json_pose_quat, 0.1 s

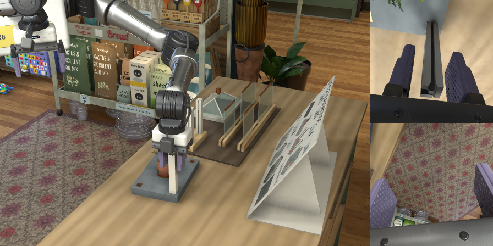R 516 50 390, 0 0 -100, 0 -100 0, 94. L 622 352 121, 0 0 -100, 59 81 0, 38. Base. Camera 1707 65 840, -85 25 -47, 29 96 -1
{"right": {"position": [0.516, 0.050, 0.390], "rotation": [0.000, -1.000, 0.001, -0.001], "gripper": 0.094}, "left": {"position": [0.622, 0.352, 0.121], "rotation": [0.002, 0.308, 0.951, -0.001], "gripper": 0.038}, "base": [0.000, 0.000, 0.000]}

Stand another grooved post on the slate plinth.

{"left": {"position": [0.622, 0.352, 0.138]}}
